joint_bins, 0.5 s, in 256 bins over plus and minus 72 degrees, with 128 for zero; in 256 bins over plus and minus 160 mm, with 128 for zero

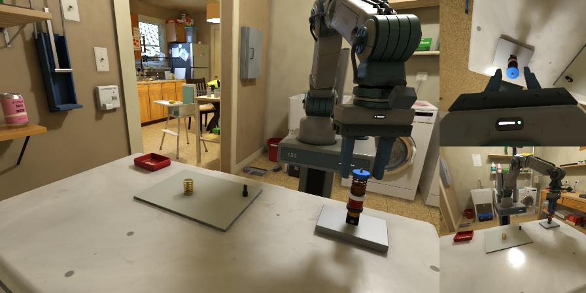R joints -6 40 17 74 -11 68 -1, 641 166 126, 0 0 -100, 41 -91 0, 48. Torso joints 476. Camera 1136 150 307, -83 -48 -30, -50 87 0

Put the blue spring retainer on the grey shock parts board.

128 127 128 127 128 130 128 0 128
